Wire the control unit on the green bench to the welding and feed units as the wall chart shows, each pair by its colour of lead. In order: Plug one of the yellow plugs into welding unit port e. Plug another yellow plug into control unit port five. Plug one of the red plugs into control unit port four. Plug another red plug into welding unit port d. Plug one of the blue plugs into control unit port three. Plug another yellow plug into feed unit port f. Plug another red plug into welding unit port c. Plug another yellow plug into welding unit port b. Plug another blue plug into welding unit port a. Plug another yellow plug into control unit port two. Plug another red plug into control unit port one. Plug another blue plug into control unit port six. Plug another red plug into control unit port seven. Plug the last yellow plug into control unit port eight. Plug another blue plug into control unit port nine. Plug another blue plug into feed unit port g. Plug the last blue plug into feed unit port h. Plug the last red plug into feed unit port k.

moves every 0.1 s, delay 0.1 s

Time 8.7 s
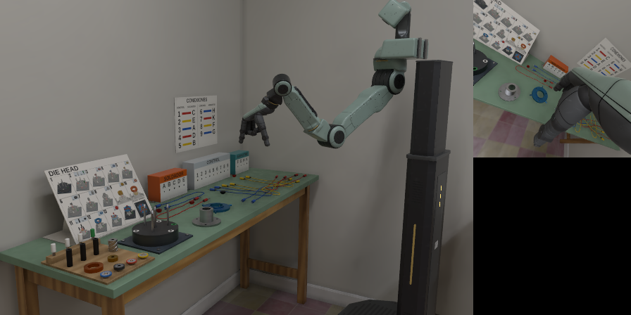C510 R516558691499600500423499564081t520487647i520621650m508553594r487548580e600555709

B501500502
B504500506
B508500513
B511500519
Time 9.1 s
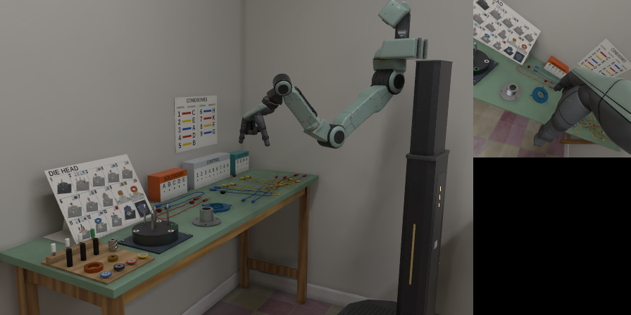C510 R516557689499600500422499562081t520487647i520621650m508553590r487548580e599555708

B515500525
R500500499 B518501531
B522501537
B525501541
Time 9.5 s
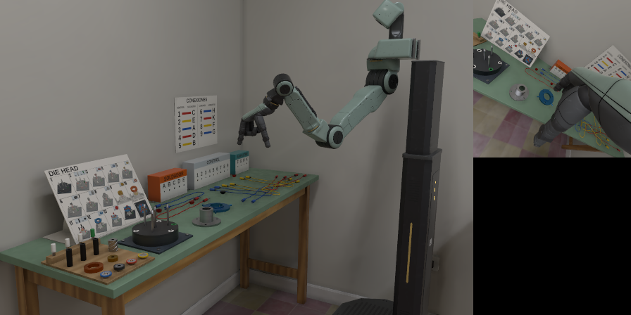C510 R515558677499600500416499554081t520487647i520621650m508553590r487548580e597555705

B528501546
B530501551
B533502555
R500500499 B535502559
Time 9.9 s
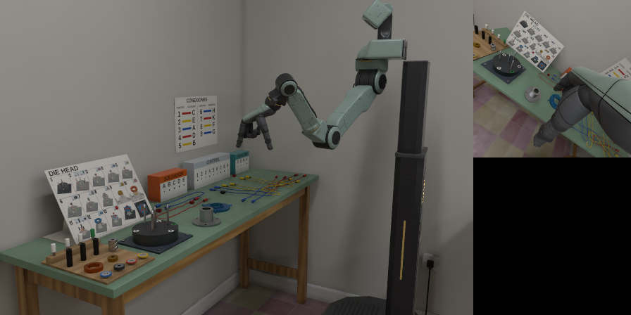C510 R516558659499600500409500541081t520487647i520621650m508553590r487548580e592555698

B537502560
B538502562
R500500500 B539502565
B541503567
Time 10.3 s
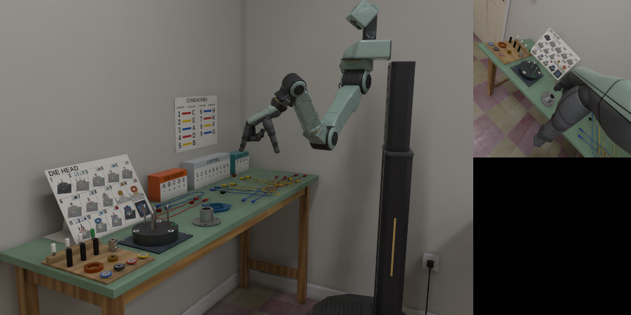C510 R521558636499600500403500522081t520487647i520621650m508553590r487548580e588554690

B541503568
B541503567
B540503566
B540503566
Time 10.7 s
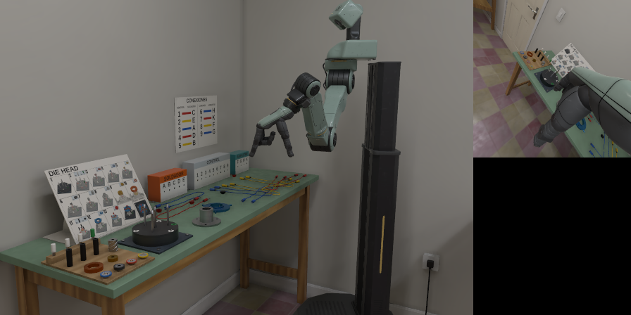C510 R531558613500600500400500501081t520487647i520621650m508553590r487548580e586554680

B539503564
B538503561
B536502559
B534502555
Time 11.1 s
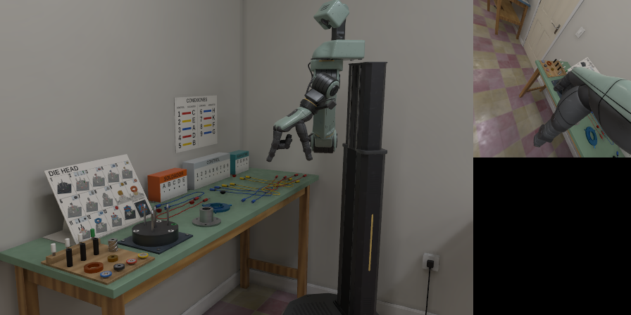C510 R545558594500600500402499482081t520487647i520621650m508553590r487548580e585554670

R500500501 B532502553
B530502550
B527502544
B524501538
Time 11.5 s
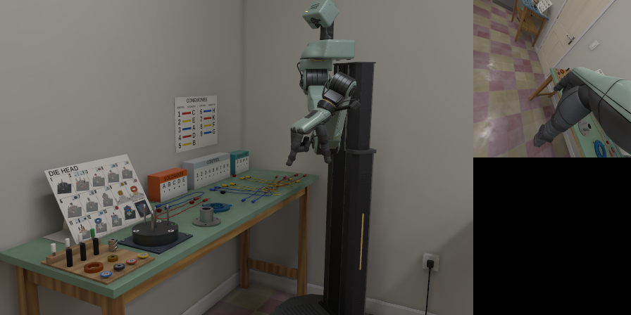C510 R558558581500600499406499467081t520487647i520621650m508553590r487548580e586555663

B521501533
R499499501 B518501530
B514501525
B510501517
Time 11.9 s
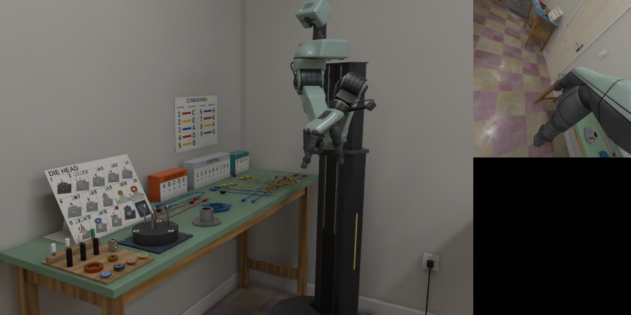C510 R566558575500600499409500458081t520487647i520621650m508553590r487548580e587555658

R500500501 B506501512
hold
hold
hold
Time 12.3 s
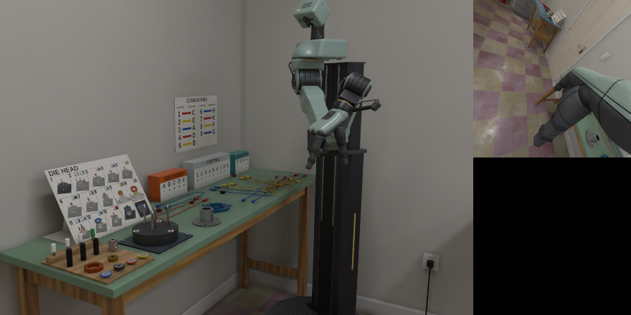C510 R567558574500600499410499457081t520487647i520621650m508553590r487548580e587555657

hold
hold
hold
hold
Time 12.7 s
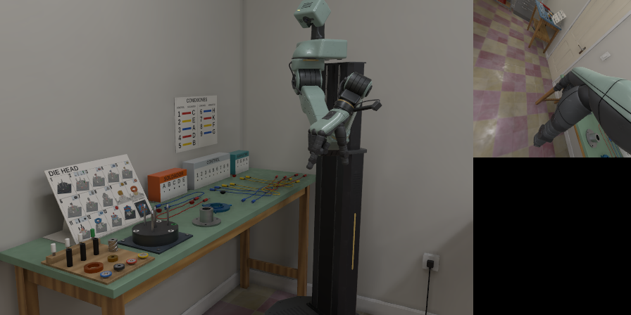C510 R568558573500600499410500456081t520487647i520621650m508553590r487548580e587555657

R500500502493496503500t500501500i499500500 B500500500
R501500503486493505500t500504501i500496500
R501500504484491506500t500507501i500493500
R501501504484491506500t500509501i500491500
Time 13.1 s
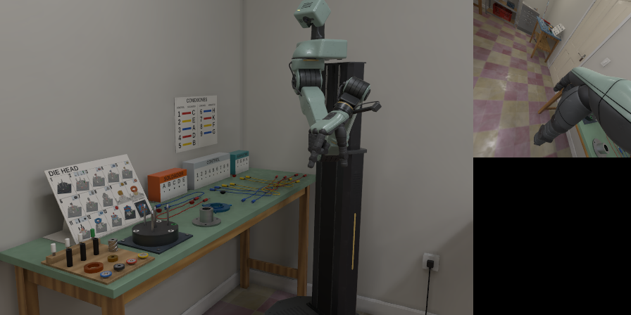C510 R568558574494598483415486450074t520491648i520616650m508553590r487548580e588564665

R500502504484492506500t500511501i500491500
R500503503484492506500t500511500i500490500
R500503503484491506500t500511500i500490497
R500502503485492506500t500509499i500489490
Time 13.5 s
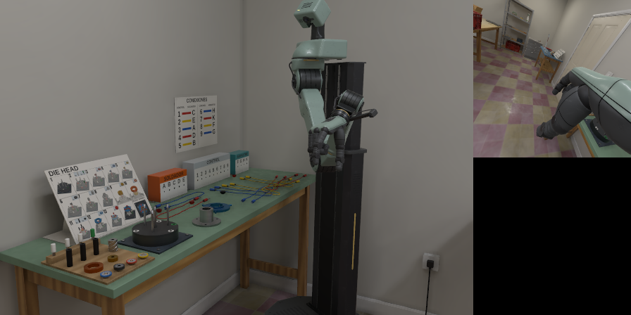C510 R568558574489591459424466445054t520505649i520603649m508553590r487548580e587578679

R499502503492497503500t500508496i501490486
R499503502500502499500t500510489i502491484
R498503500508506497500t501511483i502492490
R497504500513508495500t502509484i502491495
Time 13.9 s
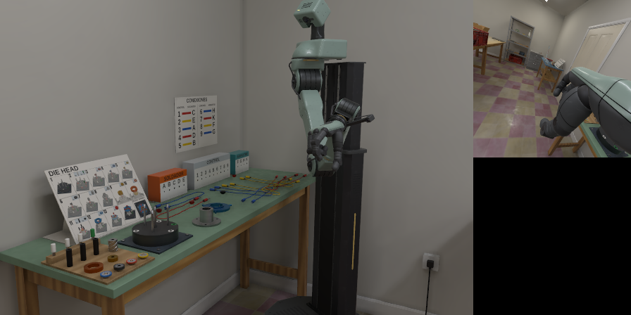C510 R567559575488590457424464446033t521518638i522589631m508553590r487548580e586579681

R497505501515510493500t501508490i501490499
R494508505514511494500t501508496i501495500
R486516514510512495500t500509499i500496500
R478526522506513496500
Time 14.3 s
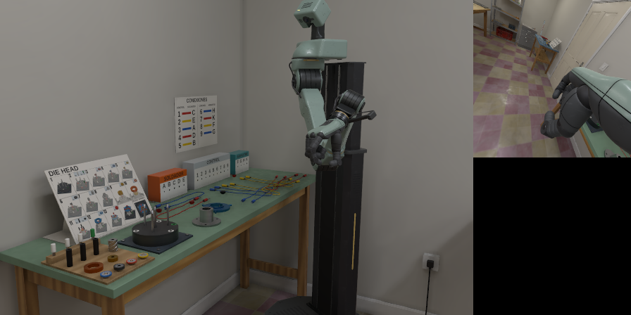C510 R564564578492597477413481455019t522529629i523581631m508553590r487548580e586573673

R473531529502512498500t500498500i500496499
R470531533499512499500t501505497i502489495m500500497r500500497
R469529535499512499500t501500500i500501500m500500501r499500500
R469528535499511499500t500502500i499503501m500500501r500500501
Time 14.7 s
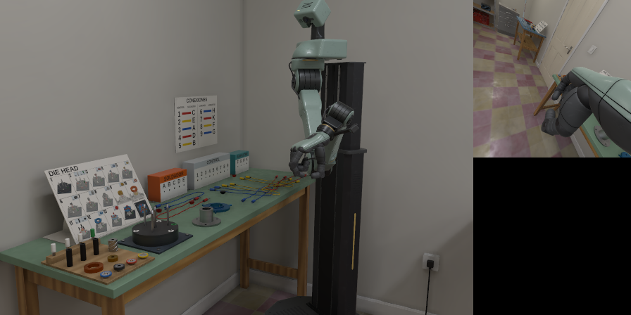C510 R551578592491597479405485472010t523533627i524573628m508553588r487548578e581582684

R468526535499511499500t500500502i499506503
R467524536499512499500
R467522538499512500500t500501500
R467520540499512500500
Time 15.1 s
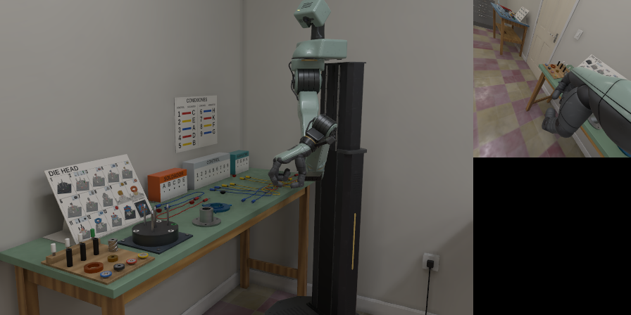C510 R537589609488597478402486489013t523533629i523579631m508553590r487548580e576590698

R468518540499513500500
R468516541499513500500
R468515542498513500500
R469514542498513499500
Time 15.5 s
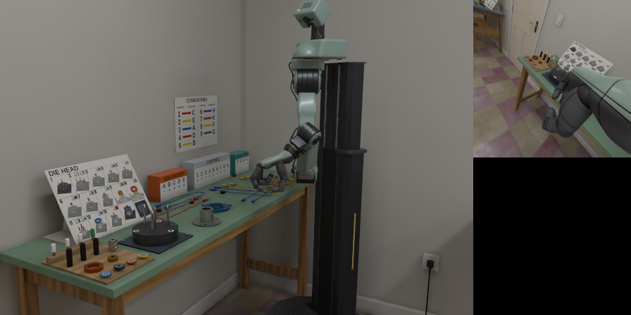C510 R522596627485596477401487509013t522534629i523579631m508553590r487548580e573595711

R470512543499513499500
R471511545499514500500
R472510546498515500500
R473509546498515500500
